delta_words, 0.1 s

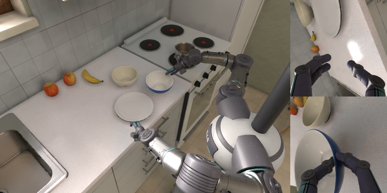R 116 708 841, -72 69 7, 59 56 59, 1, tips 0 -7 95, 8 0 95, -8 11 97. L -52 689 471, -42 60 68, 2 75 -66, 23, tips 0 18 96, 8 -16 96, -8 -16 96. Camera 812, 0 72 69, 100 1 0

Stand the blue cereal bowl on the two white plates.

R left 42 up 2 near 26 tipnear 1 ccw 4 close 1t500525481i500486491m500474484 L right 0 open 1t500500500i500500500m500501500
